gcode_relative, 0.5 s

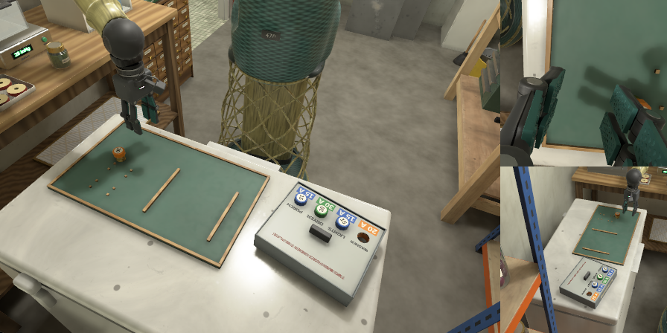R 591 -267 103, 0 0 -100, 94 -34 0, 48. Base. Camera 1206 153 694, -67 -12 -73, -24 97 7

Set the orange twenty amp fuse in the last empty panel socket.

G91 G1 X52.7 Y-31.8 Z-14.6 A0.2 B-0.1 C0.0 S43.9
